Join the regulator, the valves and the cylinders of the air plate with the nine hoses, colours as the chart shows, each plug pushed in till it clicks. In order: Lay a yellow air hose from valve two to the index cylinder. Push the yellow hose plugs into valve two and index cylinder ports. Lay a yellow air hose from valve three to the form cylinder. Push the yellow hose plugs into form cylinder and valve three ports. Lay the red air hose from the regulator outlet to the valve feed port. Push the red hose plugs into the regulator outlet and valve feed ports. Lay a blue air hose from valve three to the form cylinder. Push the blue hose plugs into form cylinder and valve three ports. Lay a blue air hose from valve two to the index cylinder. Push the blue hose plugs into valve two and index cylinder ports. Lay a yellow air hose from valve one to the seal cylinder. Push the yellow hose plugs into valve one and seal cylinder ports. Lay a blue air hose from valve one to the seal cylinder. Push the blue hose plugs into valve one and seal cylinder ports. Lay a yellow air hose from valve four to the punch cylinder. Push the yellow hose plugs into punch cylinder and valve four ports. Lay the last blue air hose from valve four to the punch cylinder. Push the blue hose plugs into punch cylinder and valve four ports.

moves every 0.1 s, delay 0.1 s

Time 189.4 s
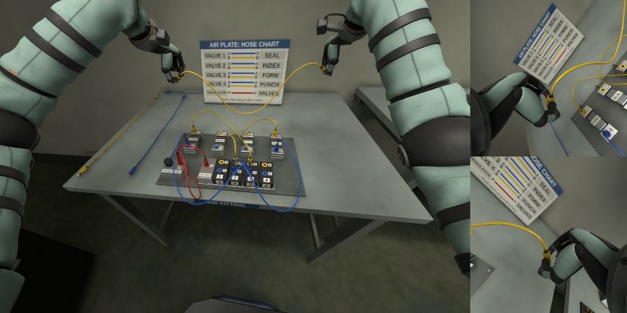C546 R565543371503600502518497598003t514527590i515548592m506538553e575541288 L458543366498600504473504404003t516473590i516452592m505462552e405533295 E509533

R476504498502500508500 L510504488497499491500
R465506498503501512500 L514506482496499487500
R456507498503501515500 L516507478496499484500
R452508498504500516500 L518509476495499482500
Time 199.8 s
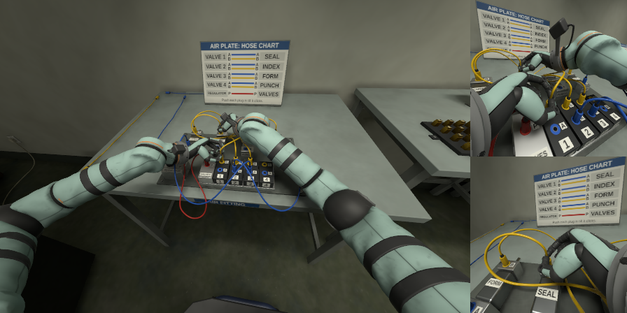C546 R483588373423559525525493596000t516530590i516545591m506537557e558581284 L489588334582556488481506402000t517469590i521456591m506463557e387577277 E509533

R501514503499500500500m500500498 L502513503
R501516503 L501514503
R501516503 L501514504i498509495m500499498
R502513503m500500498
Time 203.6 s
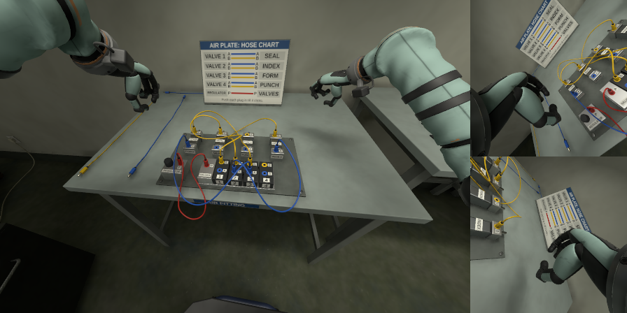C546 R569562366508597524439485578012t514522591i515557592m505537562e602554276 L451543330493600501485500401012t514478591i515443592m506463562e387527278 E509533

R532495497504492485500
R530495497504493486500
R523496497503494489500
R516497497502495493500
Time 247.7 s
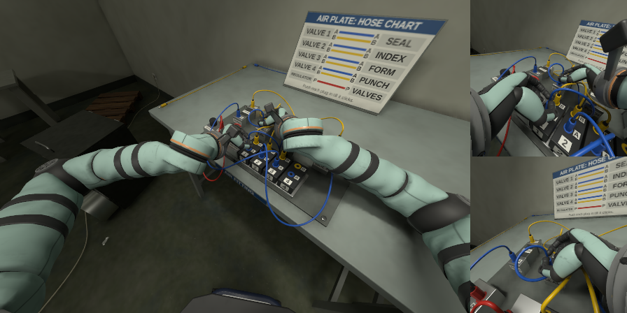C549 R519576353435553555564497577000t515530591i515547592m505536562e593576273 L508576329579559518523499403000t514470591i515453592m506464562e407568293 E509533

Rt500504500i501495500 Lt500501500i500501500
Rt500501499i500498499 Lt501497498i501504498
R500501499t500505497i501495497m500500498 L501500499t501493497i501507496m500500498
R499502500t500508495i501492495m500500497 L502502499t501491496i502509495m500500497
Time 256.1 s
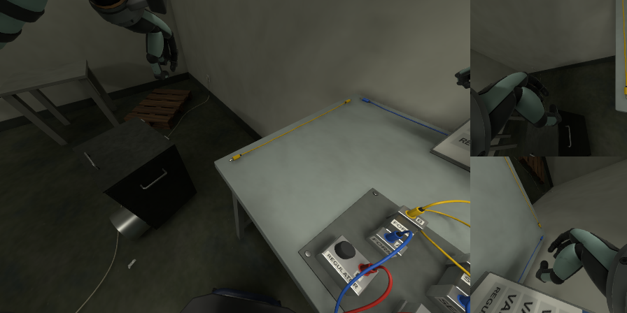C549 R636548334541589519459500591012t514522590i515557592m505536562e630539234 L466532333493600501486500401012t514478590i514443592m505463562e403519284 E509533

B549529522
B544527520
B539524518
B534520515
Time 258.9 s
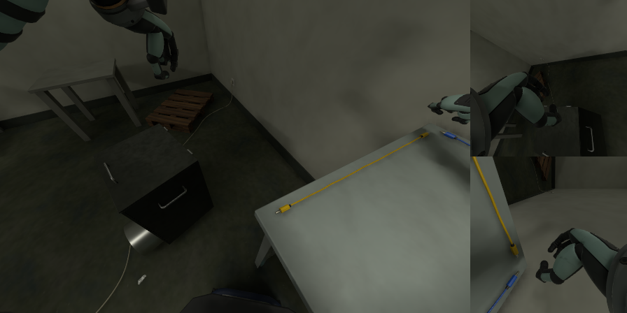C549 R655576345563571530457500590012t514522590i515557592m505536562e628553240 L466532333493600501486500401012t514478590i514443592m505463562e401519287 E509533

R502526501
R499518499
R499509499
hold
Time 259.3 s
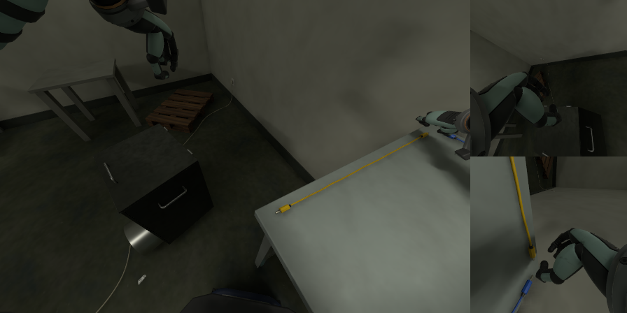C549 R656587346565570531457500590012t514522590i515557592m505536562e627559240 L466532333493600501486500401012t514478590i514443592m505463562e401519287 E509533

hold
hold
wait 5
R499502500
R499507501500500499500
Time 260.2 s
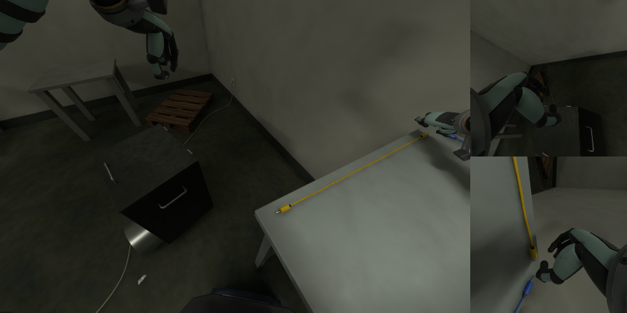C549 R656587347565570531457499590012t514522590i515557592m505536562e627559240 L466532333493600501486500401012t514478590i514443592m505463562e401519287 E509533

R498510501
R498511501
R499509500
R499507498500501500500
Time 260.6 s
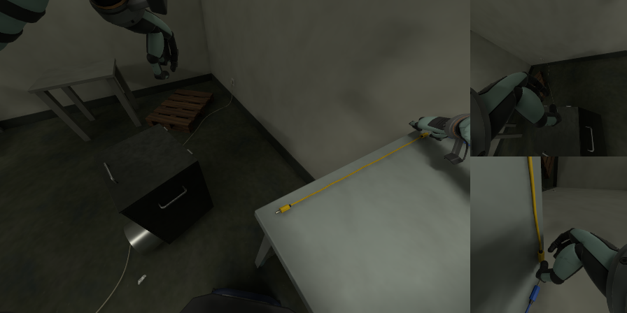C549 R656592348565569531457500590012t514522590i515557592m505536562e627562241 L466532333493600501486500401012t514478590i514443592m505463562e401519287 E509533

R499505498
R499503499
hold
hold
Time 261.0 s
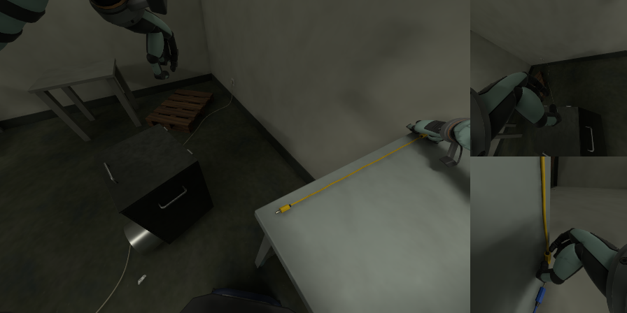C549 R656595347565569530458500591012t514522590i515557592m505536562e626563241 L466532333493600501486500401012t514478590i514443592m505463562e401519287 E509533

hold
Rt501503500i500497500
Rt500505500i500495500
hold
Ri501495500
Ri501495500
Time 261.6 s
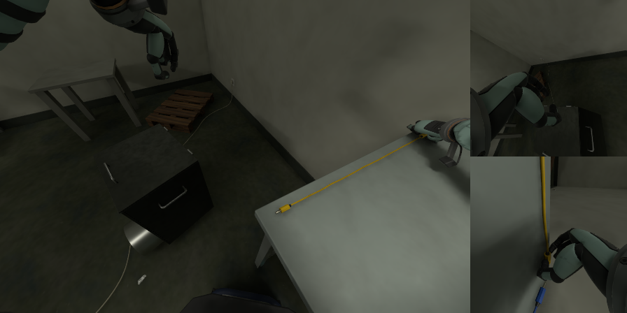C549 R656595347565569530458500591007t514526590i515554592m505536562e626563241 L466532333493600501486500401012t514478590i514443592m505463562e401519287 E509533

Rt501501500i501495500
Rt501502500i501495500
Rt500500499i500498499
Rt501506497i501494496m500500498
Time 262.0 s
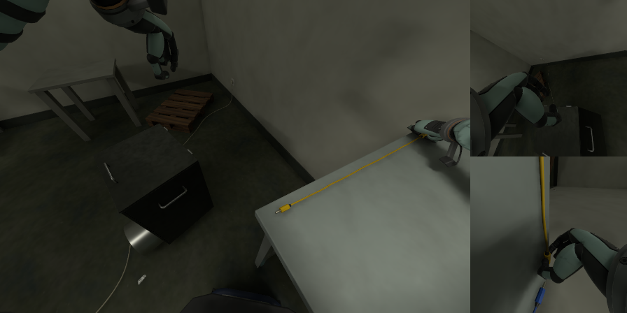C549 R656594348565569530458500591003t515527591i515550592m505536562e626563241 L466532333493600501486500401012t514478590i514443592m505463562e401519287 E509533

Rt501511494i502489493m500500497
Rt501512494i502489493
Rt502513494i503487493m500500497
hold
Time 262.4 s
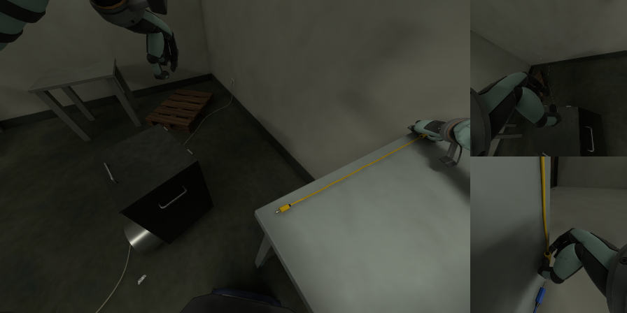C549 R656595347565569530458500591002t514528590i516549591m505536560e626563241 L466532333493600501486500401012t514478590i514443592m505463562e401519287 E509533

Rm500500497
hold
hold
Rm500500497
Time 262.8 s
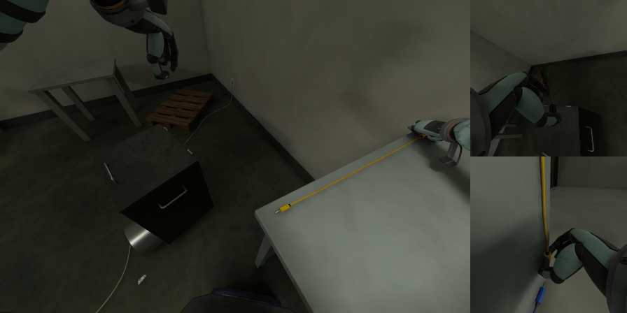C549 R656595347565569530458500591002t515528590i515549591m505536557e626563241 L466532333493600501486500401012t514478590i514443592m505463562e401519287 E509533

R500495499
R500485499
R498473498t501511495i502489494m500501498
R493464493500502500500t500506497i501493497
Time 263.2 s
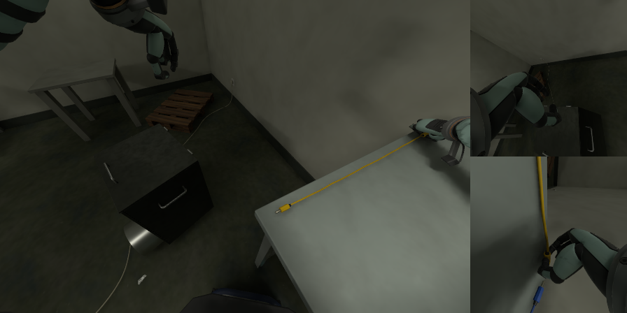C549 R656592347565569530458500591002t515528590i515549592m505536554e626562241 L466532333493600501486500401012t514478590i514443592m505463562e401519287 E509533

R488459487500505500500i501494497m500501499
R482458481500507500500
R477459476500509500500i502493496
R476460475500509501500t501508496i502492495
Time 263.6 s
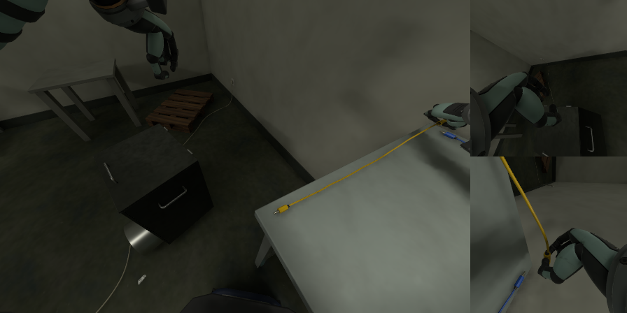C549 R651576342567569526464500593003t514527590i515549592m505538553e629554237 L466532333493600501486500401012t514478590i514443592m505463562e401519287 E509533

R476461475500509501500t501510495i502490494
R476461474499510501500t501511495i501489494
R476460474499510501500t501512494i501488493
R475460475500510501500t502513493i502487492
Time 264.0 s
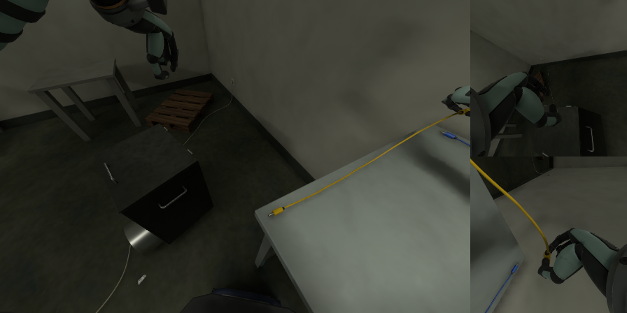C549 R641560331570570516478500597003t514528590i516549592m505538552e631545232 L466532333493600501486500401012t514478590i514443592m505463562e401519287 E509533

R476462476500509501500
R478464478499506501500t502514493i501486491
R480469483499502501500
R485479491500497500500
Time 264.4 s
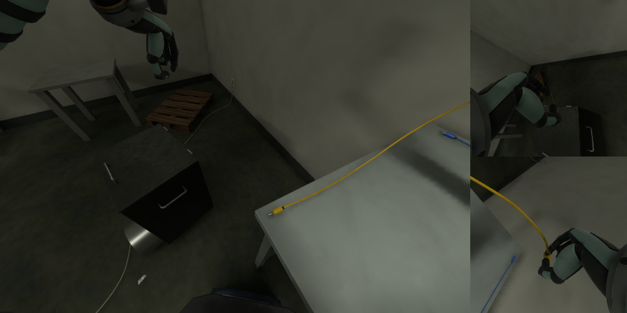C549 R631544321571570508490499599003t514528590i516549592m505538552e630538232 L466532333493600501486500401012t514478590i514443592m505463562e401519287 E509533

R492489496500494500500
R497495499t502510496i501490494
Rt502507497i501493496
R499498499i501493496
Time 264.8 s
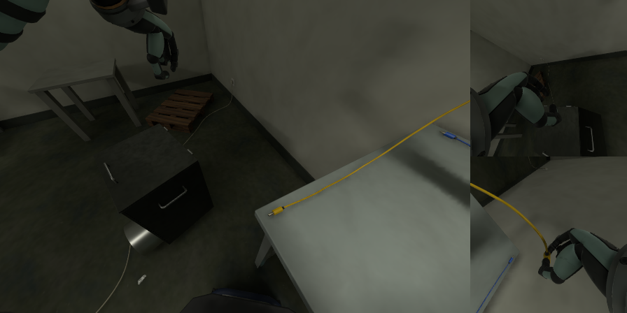C549 R627538319570570511484500599003t514528590i516549592m505538552e630535231 L466532333493600501486500401012t514478590i514443592m505463562e401519287 E509533

hold
Rt501507497
B498499500
B491495498
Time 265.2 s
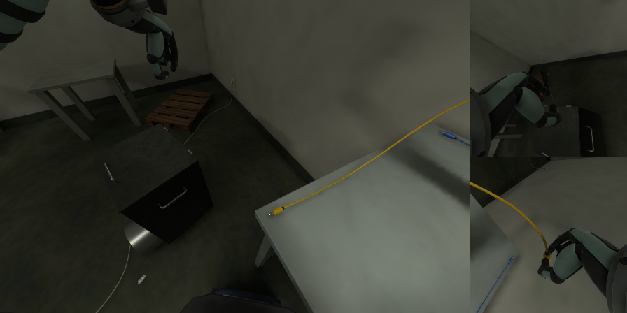C549 R627538319570571511484500599003t515527590i516548592m505538552e630535231 L466532333493600501486500401012t514478590i514443592m505463562e401519287 E509533

B481488495
B470482493
B460476491
B452472489
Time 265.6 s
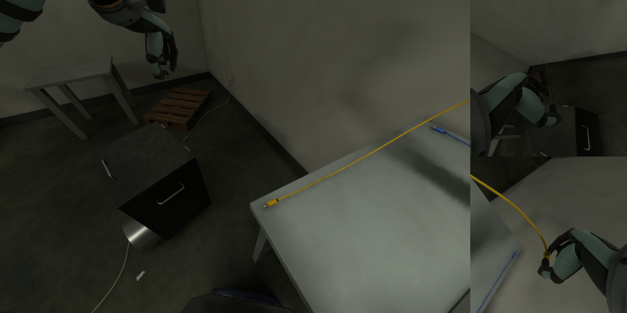C549 R627538318570570511485500599003t515527590i516548592m505538552e631535228 L466533332494600501486500401012t514478590i514443592m505463562e402519284 E509533

B448470487
B447470487
B449470488
B453472489
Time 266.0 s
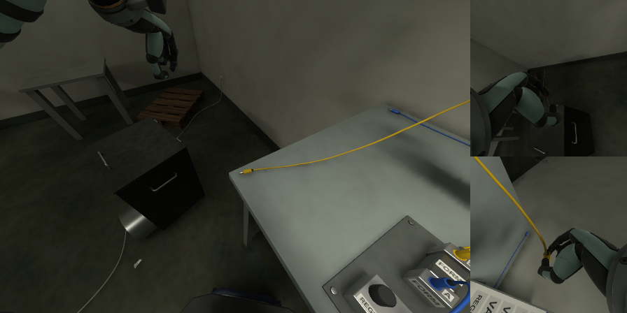C549 R627538319570571511484499599003t515527590i516548592m505538552e630535231 L466532333493600501486500401012t514478590i514443592m505463562e401519287 E509533

B459476490
B468481492
B478487495
B490494497
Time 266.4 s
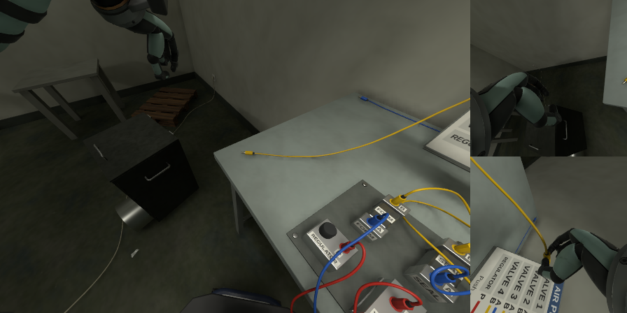C549 R627538320570571512484499599003t515527590i516548592m505538552e629536233 L466532334493600501486500401012t514478590i514443592m505463562e400520288 E508533

hold
hold
hold
hold
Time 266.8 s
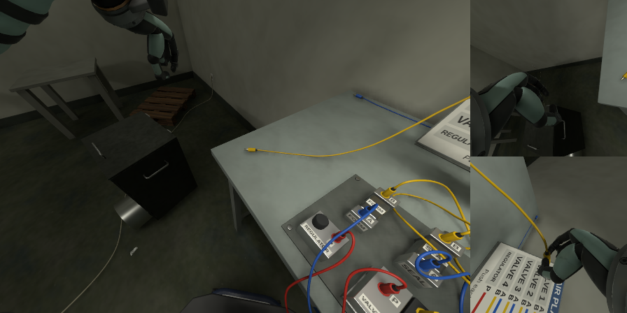C549 R627539320570571511484500599003t515527590i516548592m505538552e630536232 L466533334493600501486500401012t514478590i514443592m505463562e401520287 E509533

hold
R500498497
hold
hold
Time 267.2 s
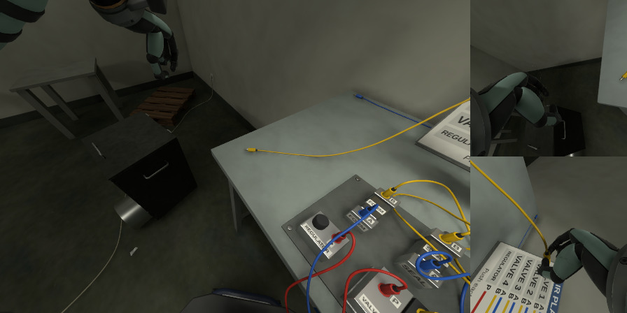C549 R627538319570571511484499599003t515527590i516548592m505538552e630535232 L466532333493600501486500401012t514478590i514443592m505463562e401519287 E509533

hold
hold
hold
L511502499500500502500
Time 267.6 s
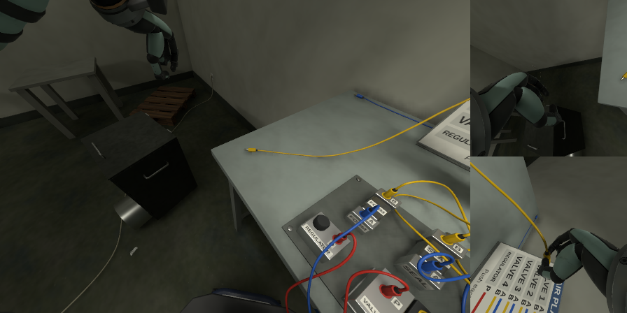C549 R627538319570571511484500599003t515527590i516548592m505538552e630535231 L466532333493600501486500401012t514478590i514443592m505463562e401519287 E509533

L524506500501500503500
L535510501501500505500
L543512501501501506500
L548514500501501506500
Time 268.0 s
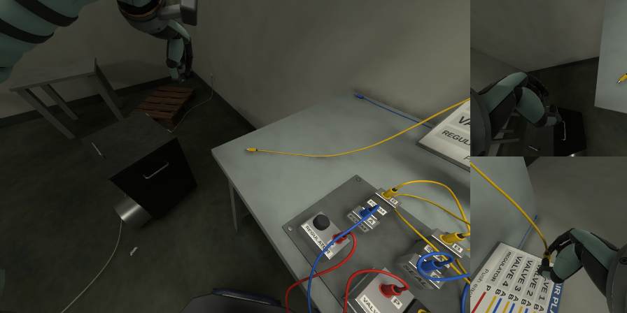C549 R627538319570571511485500599003t515527590i516548592m505538552e630535231 L475535334488599502486500401012t514478590i514443592m505463562e409518291 E509533

L549514500501500506500
L549514501502500507500e554502515
L549514501502501507500
L547517501502501507500
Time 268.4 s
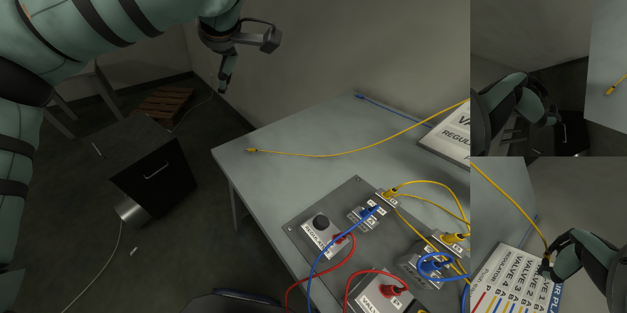C549 R627538319570571511485500599003t515527590i516548592m505538552e630535231 L496542335478597503486500401012t514478590i514443592m505463562e430516298 E509533

L543521500502501509500
L528527500502501513500
L512532500503501516500
L499535501504500517500e521517502
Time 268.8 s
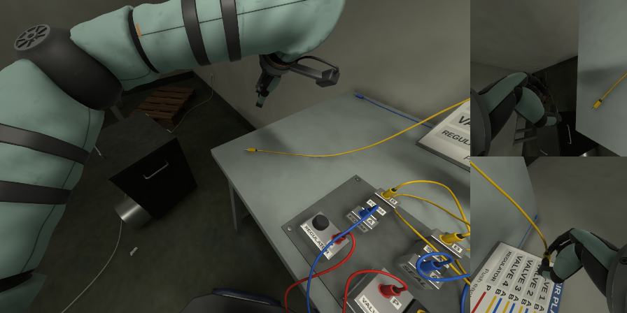C549 R627539319570571511485500599003t515527590i516548592m505538552e630535231 L513552336463593505485499401012t514478590i514443592m505463562e452518299 E509533

L493535500503500517500e517520503
L491536500503500517500
L492536500503500517500
L494538499502500513500
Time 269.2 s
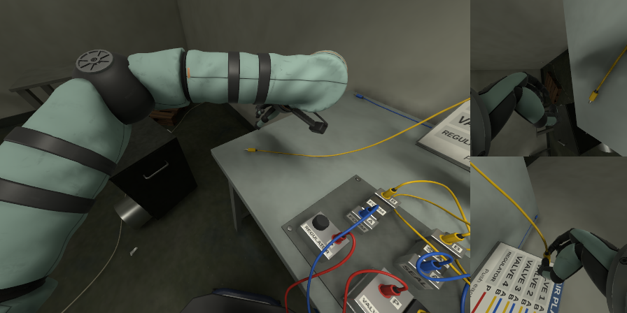C549 R627538319570571511484500599003t515527590i516548592m505538552e630535231 L512567336440579509485500401012t514478590i514443592m505463562e460524299 E509533

L495538499501500508500
L496531499
L498522499500501501500
L499512498
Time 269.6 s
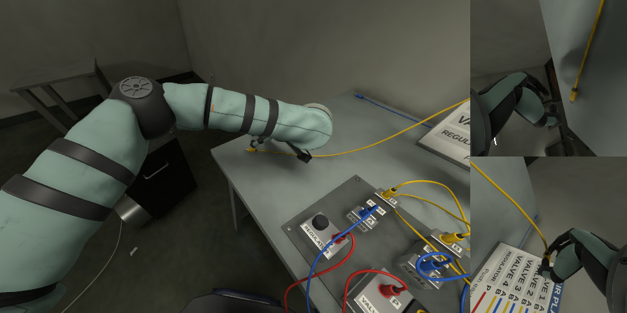C549 R627538319570571511484500599003t515527590i516548592m505538552e630535231 L509583337429570511485500401012t514478590i514443592m505463562e465532300 E509533

hold
hold
hold
hold
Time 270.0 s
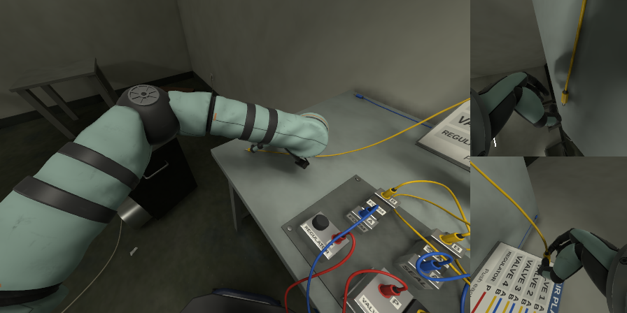C549 R627538319570571511484500599003t515527590i516548592m505538552e630535231 L510587337429569511484500401012t514478590i514443592m505463562e465535300 E509533

hold
hold
L498498499
L498497499
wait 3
L499503499500498500500
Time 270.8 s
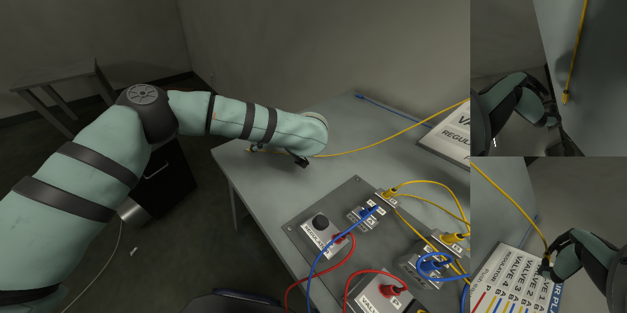C549 R627538319570571511484500599003t515527590i516548592m505538552e630535231 L509587337429569511484500401012t514478590i514443592m505463562e465534300 E509533

L498508499500497500500e504511500
L498510499501497500500e503512500
L498510499e503513501
L498510498e502511501
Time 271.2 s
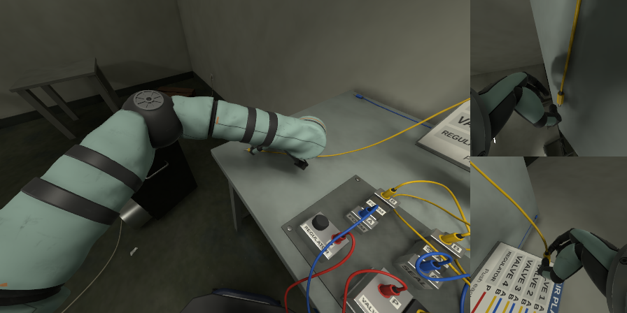C549 R627539319570571511484500599003t515527590i516548592m505538552e630535231 L509590337428569509487500401012t514478590i514443592m505463562e466537300 E509533

L499508498
L499504499
L499502499
hold
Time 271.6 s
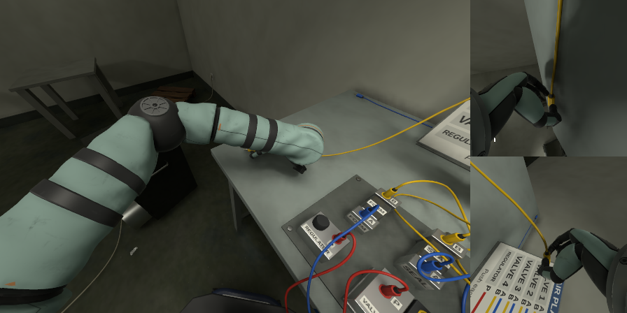C549 R627538319570571511484500599003t515527590i516548592m505538552e630535231 L509594336428569509488500401012t514478590i514443592m505463562e466540300 E509533

L499499499
hold
hold
L499499498
L499500498
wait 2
Lt501495500i501505500
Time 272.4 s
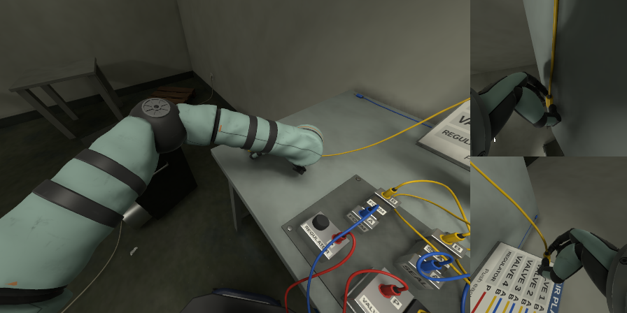C549 R627538319570571511484500599003t515527590i516548592m505538552e630535231 L509594336428569509488500401012t514478590i514443592m505463562e467540300 E509533

hold
Li501505500
Li500505500
L498500499i500505500
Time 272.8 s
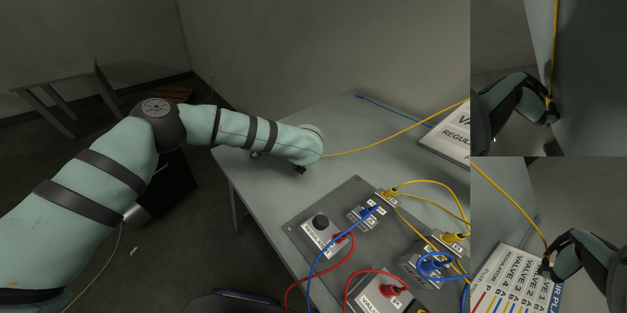C549 R627538319570571511484500599003t515527590i516548592m505538552e630535231 L509594337428569509488501401006t514474590i515447592m505463562e467540300 E509533

Lt500499500i501505500
Lt500498500i501505500
Lt501498499i501504498m500500499
Lt501492496i502509495m500500497
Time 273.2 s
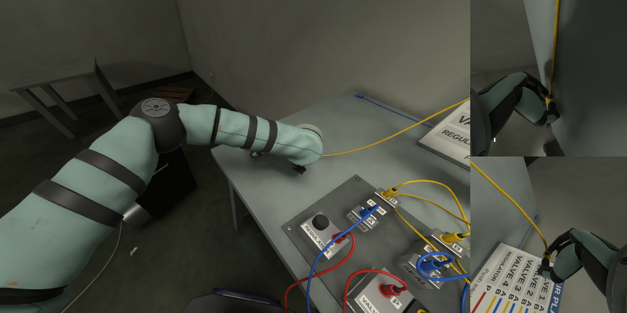C549 R627538319570571511484500599003t515527590i516548592m505538552e630535231 L509594337428569509488501401003t515473590i515451592m505463562e467540300 E509533

Lt501488493i502512492
Rt501506498i501492495 Lt501489494m500500497
Lt502487494i501513493m500500497
L500502498499500500500t502488495
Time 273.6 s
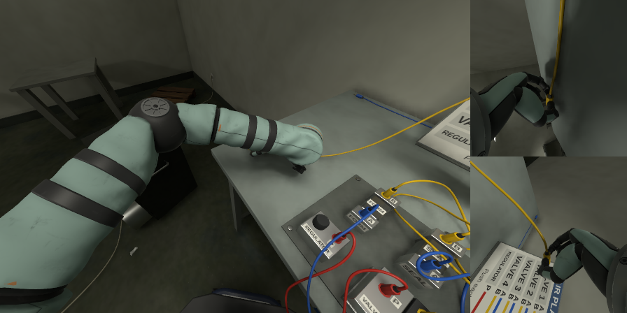C549 R627538319570571511484500599003t515527591i515548592m505538552e630535232 L509594337429569510488501401001t514471589i519452591m505463559e467540301 E509533

Lm500500497
Lt503488494
hold
R495497498500501502500 L498493499m500500498
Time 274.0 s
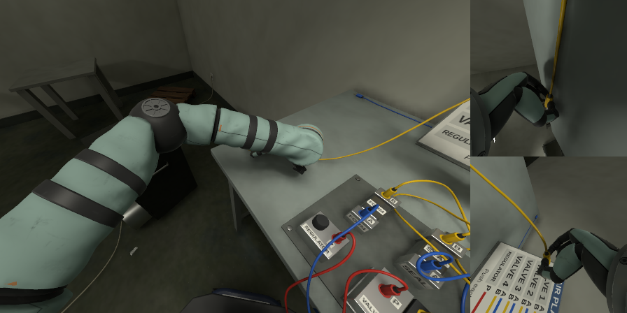C549 R627538319570571511484500599003t515527591i515548592m505538552e630535231 L509594336429569509488500401002t515472590i515452591m505463555e467540300 E509533

R490496498501502506500 L498481499
R484494498502503511500 L500468500499500498500t501490495i502511494m500499498
R479492497503504514500 L502460502499500494500t500494497i501507496
R476492496503504516500 L505456505499500489500t500495498i500505497m500499499
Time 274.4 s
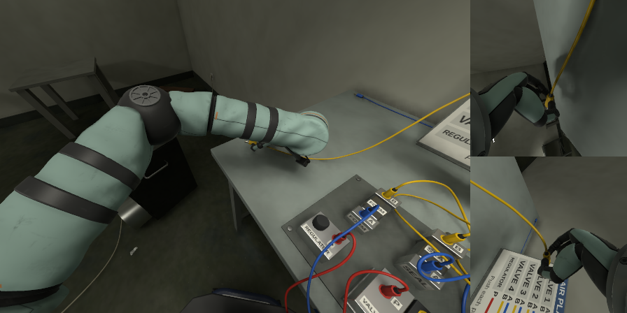C549 R622537319561578510488496599003t515527591i515548592m505538552e629535232 L510585337430571508488500401002t515472590i518452592m505463553e466535300 E509533

R475492497502504517500 L508455509498500485500t501495498e489489501
R475493497502505518500 L510455511497501484500e491494501
R475493497503505518500 L510457511497501483500i501506497
R475493497503504517500 L509457510498500482500t501492497i501508496
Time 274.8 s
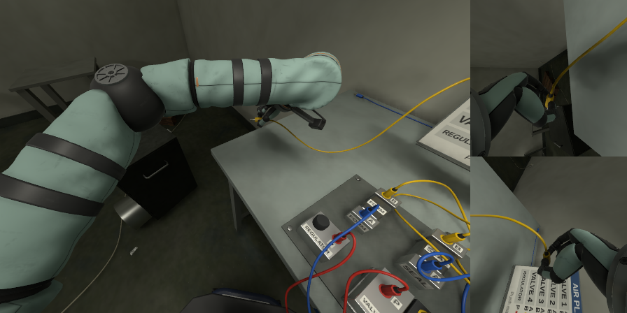C549 R611535318540591510497490599003t515527591i515548592m505538552e628533235 L515566341448585506487499401003t515472590i515452592m505462553e461528300 E509533

R475493496503504517500 L509457509498500482500t502491496i502509495
R476493496503505517500i501493496 L509457510498501483500t501493497i501507496
R478493497503505516500t501508497i502492496 L510458511498501483500t501491496i502508495
R481494498502503514500 L509460510498501483500t501490495i502510494
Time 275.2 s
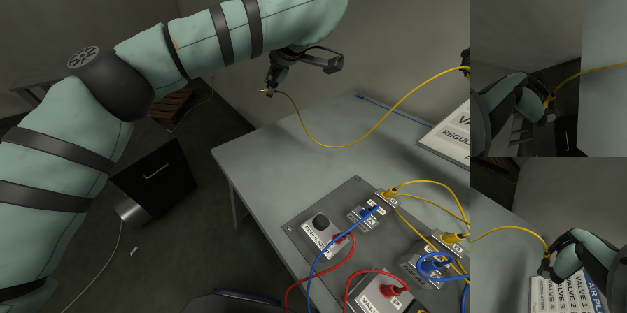C549 R600533317517598513508486599003t515527591i515548592m505538552e628531236 L520548346472596502486498401002t515472590i515452591m505462553e459523299 E509533

R485496498501502510500t500507497i501493496 L508463509498501484500t501489495i502511494
R491497498501502506500 L506468507498500487500t501487494i502512493
R496497498 L504476505499500490500
L503485502500500494500t502489495i501511494
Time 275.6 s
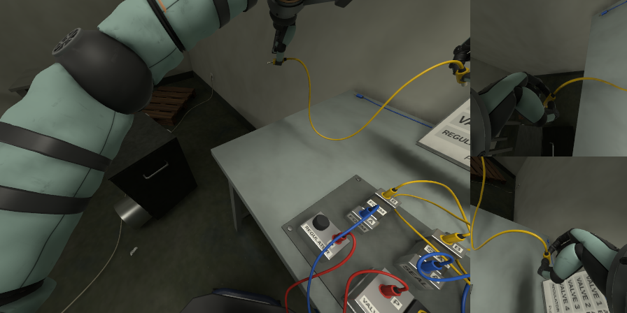C549 R594532316504599514513486598003t515527591i515548592m505538552e627531236 L525534350493600498485497401002t514471590i517452591m505462553e461518297 E509533

Lt502493497i500508496
L499498499500500499500t502494498i501506497
hold
hold
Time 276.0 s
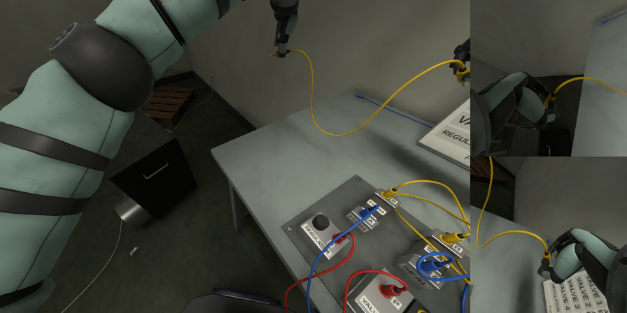C549 R594532316504599514513486598003t515527591i515548592m505538552e627531236 L526532351497600498485498401002t515472590i515452592m505462553e462517296 E509533

hold
hold
hold
hold
